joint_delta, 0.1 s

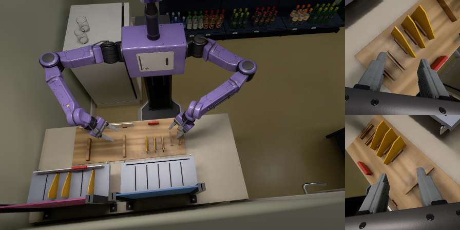R joints 124 79 53 112 106 66 -51, 486 -257 225, 20 60 -78, 82 -54 -21, 47. L joints 97 51 79 114 81 63 -7, 488 74 195, 17 -48 -86, -78 -59 18, 54. Torso joints 815. Base. Camera 859 12 1205, -42 5 -90, 10 100 1

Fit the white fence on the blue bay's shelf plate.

R509584487554454571347495 L493469484545476482466496 B500500500
